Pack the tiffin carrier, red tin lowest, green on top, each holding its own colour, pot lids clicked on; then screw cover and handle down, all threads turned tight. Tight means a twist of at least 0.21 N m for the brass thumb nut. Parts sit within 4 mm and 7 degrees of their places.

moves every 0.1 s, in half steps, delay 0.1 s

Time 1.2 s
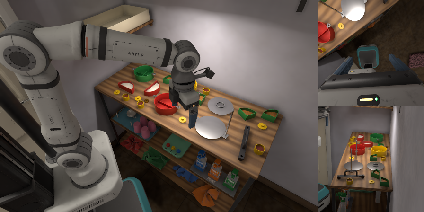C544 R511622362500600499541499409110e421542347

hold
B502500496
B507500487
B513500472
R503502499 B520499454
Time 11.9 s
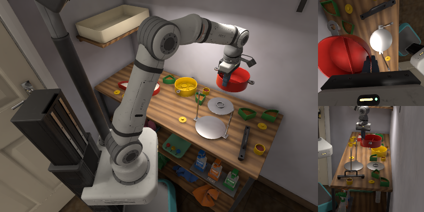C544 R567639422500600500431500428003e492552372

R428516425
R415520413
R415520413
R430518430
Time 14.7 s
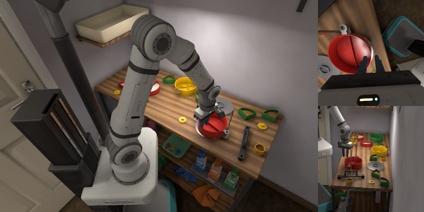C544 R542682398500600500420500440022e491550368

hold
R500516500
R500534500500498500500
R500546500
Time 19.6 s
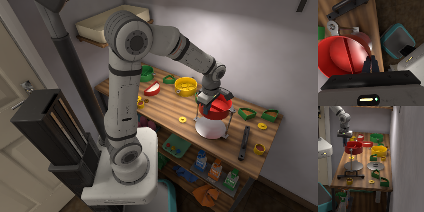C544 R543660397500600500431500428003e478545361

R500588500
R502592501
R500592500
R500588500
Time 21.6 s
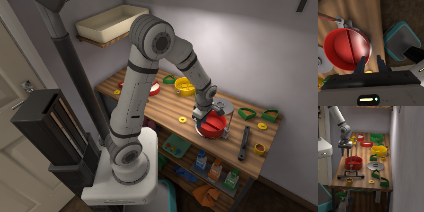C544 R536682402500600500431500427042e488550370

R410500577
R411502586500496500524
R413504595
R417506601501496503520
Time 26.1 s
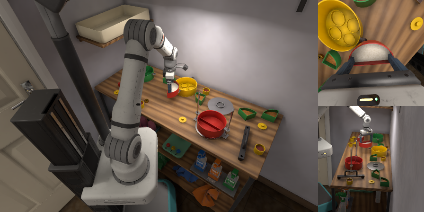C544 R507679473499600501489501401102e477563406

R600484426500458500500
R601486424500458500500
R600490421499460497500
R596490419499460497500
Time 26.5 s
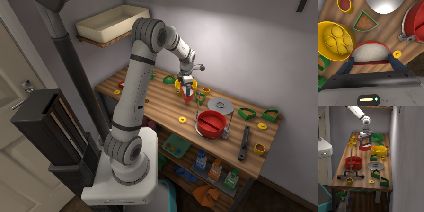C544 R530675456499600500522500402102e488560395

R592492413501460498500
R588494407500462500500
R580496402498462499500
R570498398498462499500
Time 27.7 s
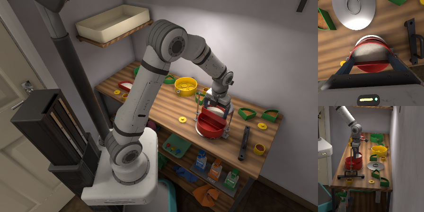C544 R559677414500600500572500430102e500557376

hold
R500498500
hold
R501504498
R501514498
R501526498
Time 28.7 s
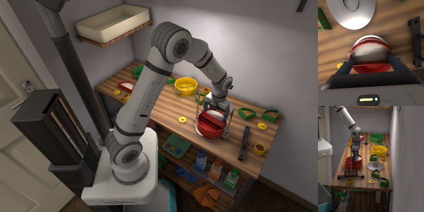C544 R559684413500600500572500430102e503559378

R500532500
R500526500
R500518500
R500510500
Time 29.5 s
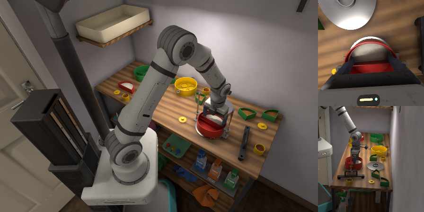C544 R559692413500600500572500431102e507563381

hold
R500500500
R498488499
R498472499
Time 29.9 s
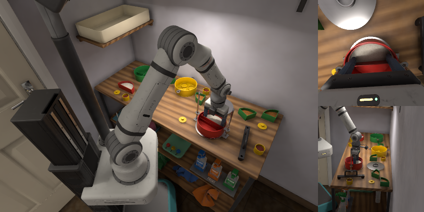C544 R559692413500600500572500431092e507563381

R497456501
R498448504
R495452515499504502460
R488462534496512505460
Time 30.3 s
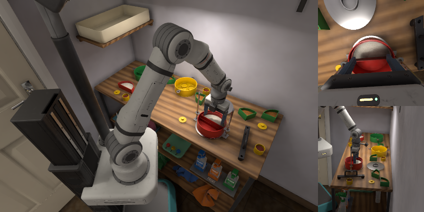C544 R559684414500600500572500430092e502559378

R475474559494518508460
R458478582492524509460
R442482595493528510460
R427488599494530508463
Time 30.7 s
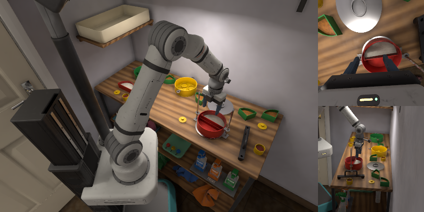C544 R552678427495600495561500421062e499560386

R417492595494532508500
R410496592497530507500
R404500587499530508500
R400504581499530506500
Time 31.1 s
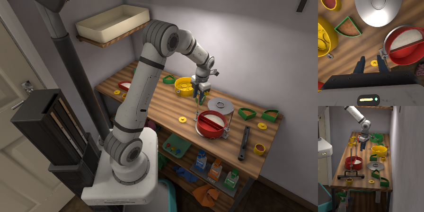C544 R538677444489599494545499411031e495561393

R397504577499532506500
R394506574500532504500
R391506571500532504500
R390508568500532504500
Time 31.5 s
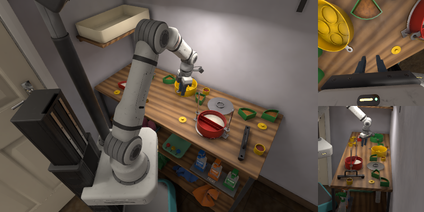C544 R514678462484599496522500402030e484563401

R391510566500532504500
R392510564501532503500
R390510563499532502500
R388510563501534503500
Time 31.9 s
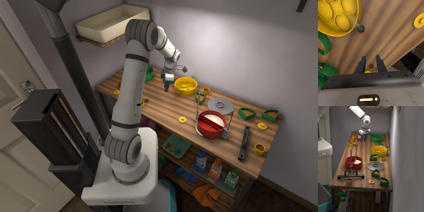C544 R491680475482598500499500400030e475564408

R388510563501534503500
R389510561501532503500
R389510561501532503500
R389512561501534503500
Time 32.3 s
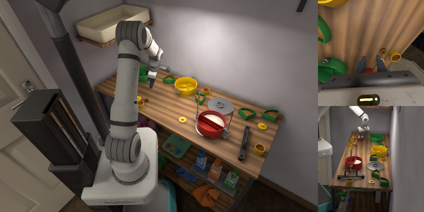C544 R468682488481598504476499403030e465567414

R389512561501534503500
R389512561502534501500
R392512558502532501500
R399512552501530503500
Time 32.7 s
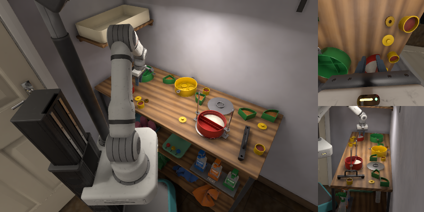C544 R448684499482598509456500410030e456571419

R417512545501524503500
R440510533502518501500
R463508521502512501500
R480508511500508500500
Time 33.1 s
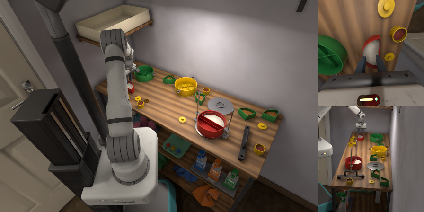C544 R430687508483598513440500420030e446578424

R491504505
hold
R500500500
hold
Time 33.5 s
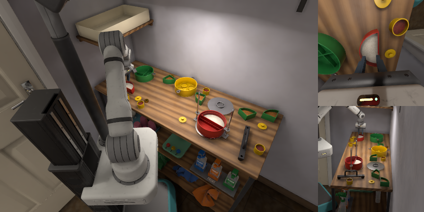C544 R428688509484598513438500421030e445578425

hold
R503512503
R506524507500498500500
R506534507
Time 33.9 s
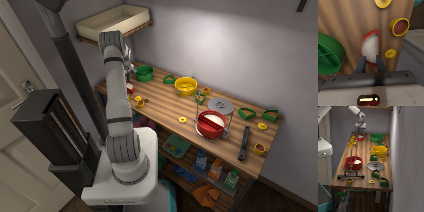C544 R428689510484598513438500421030e446580426

R503532503
R502526501
R502516501500500500514
R500506500
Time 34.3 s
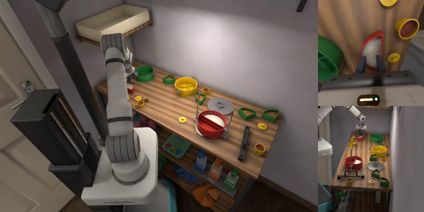C544 R429696511484598513439500421030e446583428

hold
hold
hold
hold
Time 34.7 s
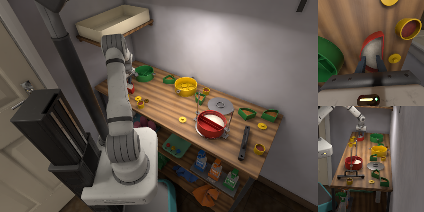C544 R429696511484598512439500421038e446583428

hold
hold
R501498498
R501486498
R504474495502496501500
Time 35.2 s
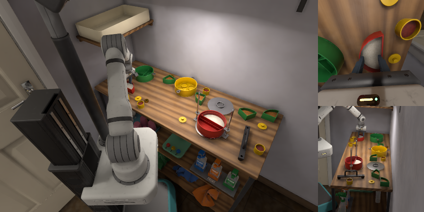C544 R429696511484598512439500421041e446583428

R517466481502488501500
R531466463500480500500
R547466442500468500500
R559468425500456500500
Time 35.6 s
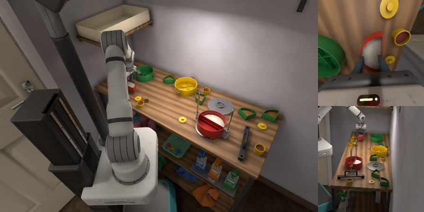C544 R434689504482598511450500413041e449575423

R570470415500450500500
R571474411500448500500
R572478409498446499500
R570482408498446499500
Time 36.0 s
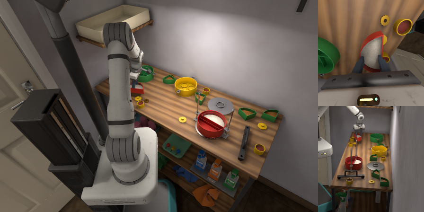C544 R447684488479598505480501402041e455568415

R571484411500446500500
R572484409500446500500
R573484407498446499500
R573488407498446499500
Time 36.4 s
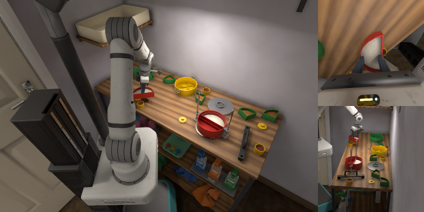C544 R463680468479598496522500403041e464559403

R572488409498446499500
R574488410500444500500
R576488411500444500500
R576490411499444497500
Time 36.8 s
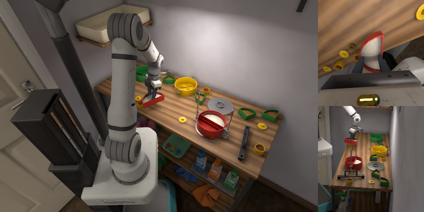C544 R478678449482598488558501418041e469554394

R575492413499444497500
R576492415499444497500
R580490417500442500500
R581490418498442499500
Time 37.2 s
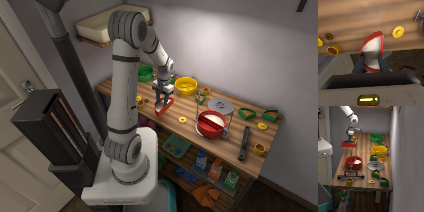C544 R494676432488598483585501447041e472550385

R582492420499440497500
R584492423499440497500
R586492428501440498500
R588492433498438499500
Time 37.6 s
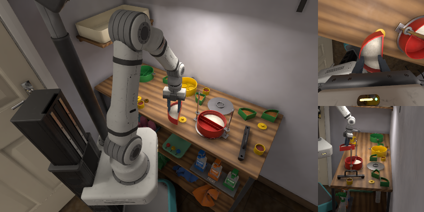C544 R510675416497598480599500486041e475548377

R591494441499436497500
R595494447499434497500
R599496458501432498500
R600498469499432497500
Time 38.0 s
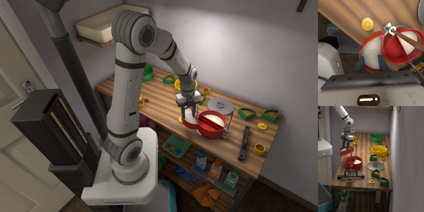C544 R529673405506598481595500532041e480548372

R597502483499436497500
R587504494499444497500
R569508502500456500500
R548512505500470500500
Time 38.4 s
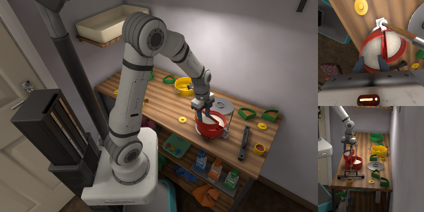C544 R546675403513598484575500566041e487550372

R526512505501484498500
R512510503499492497500
hold
hold
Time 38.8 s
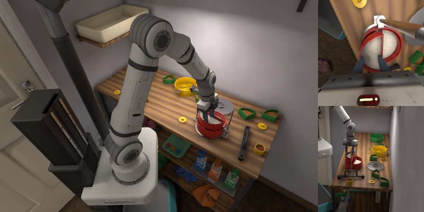C544 R550677403515598485569500572041e489551374

hold
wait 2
R502510501
R502520501
R502532501
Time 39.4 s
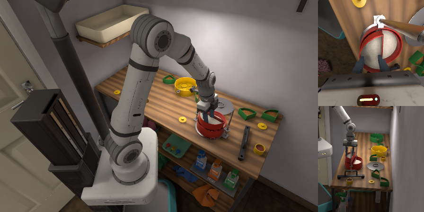C544 R550679403515598485569500572041e491552375

R500536500
R498538499
R500538500
R500534500
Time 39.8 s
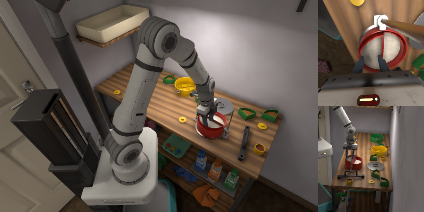C544 R550687404515598485569500572041e495555378

R500530500
R500522500
R500514500
hold
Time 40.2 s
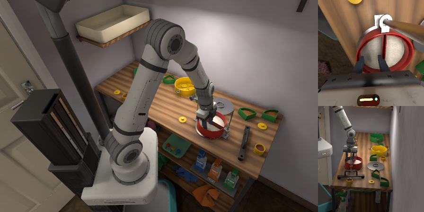C544 R550692404515598485569500572041e498557380

hold
R498502499500500500490
hold
hold
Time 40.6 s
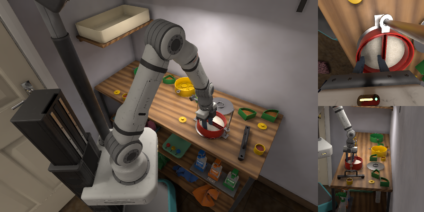C544 R550692403516598485569500572031e498557380

hold
R500496500
R500482500
R500466500
R502452501
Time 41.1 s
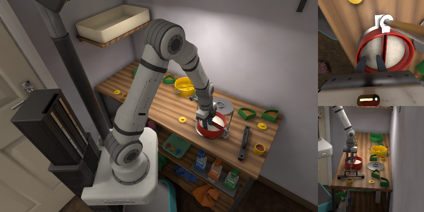C544 R550690404515598485569500572031e496556379

R504450506502502501491
R514458519505512504500
R524470534506522507500
R536480557509534508500
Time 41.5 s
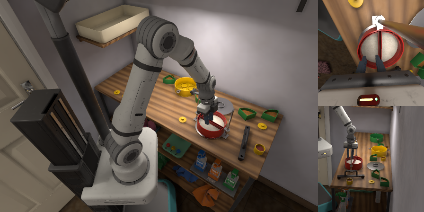C544 R552681406513598487573499568022e494554377

R541486577511544509500
R536492592514550508500
R526498601513554506500
R510502607511556505500
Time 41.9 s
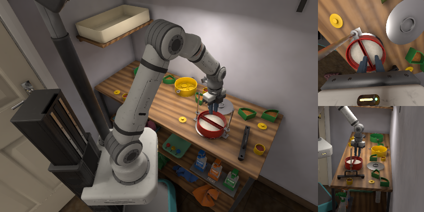C544 R559678422504600492591500542022e501560384

R497504608507556503500
R485508609506554501500
R479508609506554501500
R473510608504554500500
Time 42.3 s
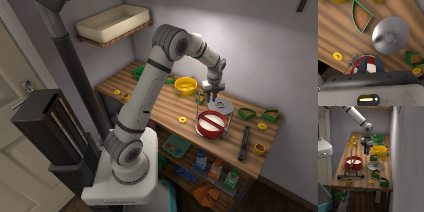C544 R559679441500600496600500509022e503566393

R469510607504552500500
R465510607503552499500
R464510604503552499500
R464512598503548499500
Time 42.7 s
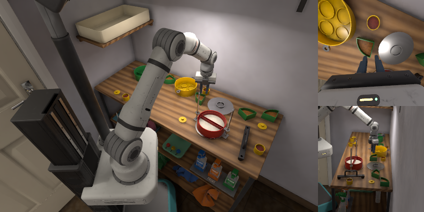C544 R552681466500600498594500467022e501575407

R469510587503542499500
R476508566502534501500
R485508546502524501500
R491506526502514501500
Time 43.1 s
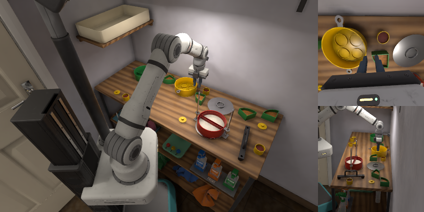C544 R546684482500600499582500442022e499582415

R495504515
R498502506500502500500
hold
hold
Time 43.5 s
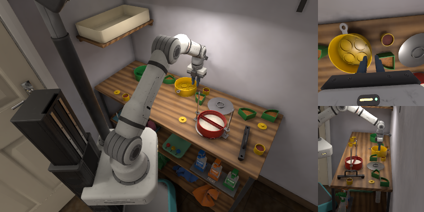C544 R545685485500600499579500439022e499583416

R503516499
R505534498
R503546497500502500500
R500544500
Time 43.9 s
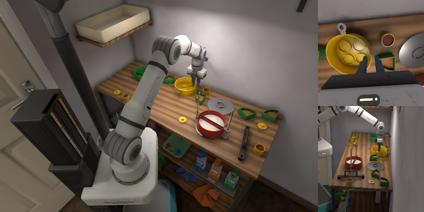C544 R545689485500600499579500439022e500586417

R500534500
R500524500500500500478
R500510500
hold
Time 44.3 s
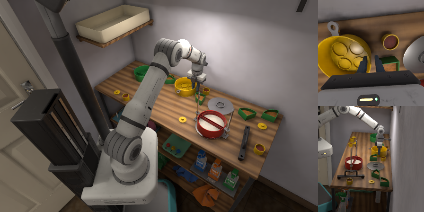C544 R545695485500600500578500438020e501589419

hold
hold
hold
R500496500
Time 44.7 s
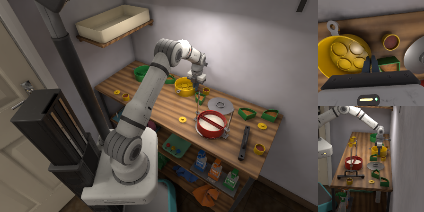C544 R545696485500600499578500438003e501589419

R501482498500498500500
R501462498500496500500
R508436491502488501500
R517418481502476501500
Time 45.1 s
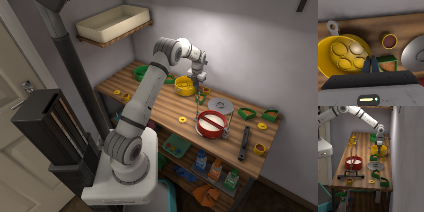C544 R546689484500600499581499441003e500585417

R532416466502460501500
R544422454500448500500
R553432442500440500500
R558440436500436500500
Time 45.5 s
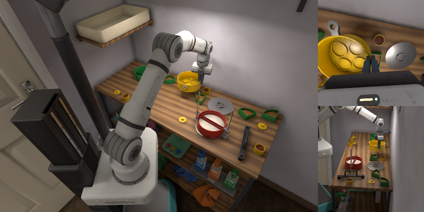C544 R554673476500600500596500472003e501577408

R560448432502436501500
R562454431502436501500
R562456427500436500500
R559456423500436500500
